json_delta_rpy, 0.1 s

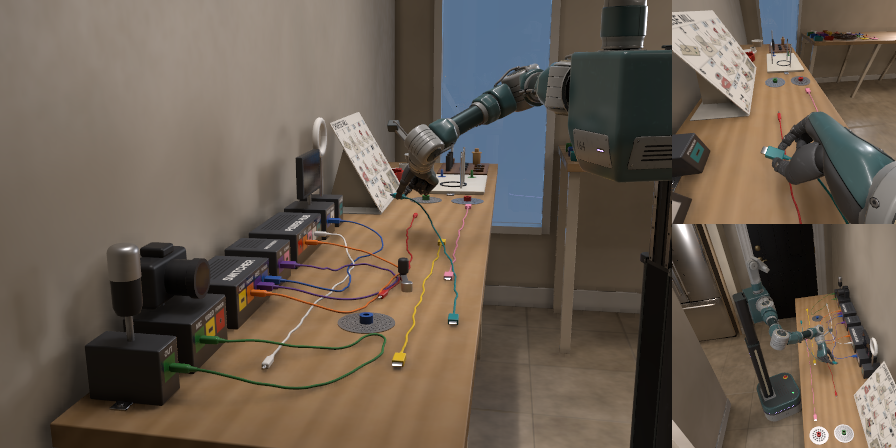R 322 -571 101, 41 -42 -81, -70 -71 2, 4, tips 17 34 124, 17 61 125, 7 45 63, -10 43 56, -22 41 51. Base. Camera 708 1235 454, -11 -97 -23, -99 12 -2

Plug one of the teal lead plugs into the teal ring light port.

{"arm": {"position": {"x": 12.0, "y": -15.8, "z": 2.7}, "rotation": {"roll": 0.5, "pitch": 0.7, "yaw": 3.9}, "grip": 0.00}}
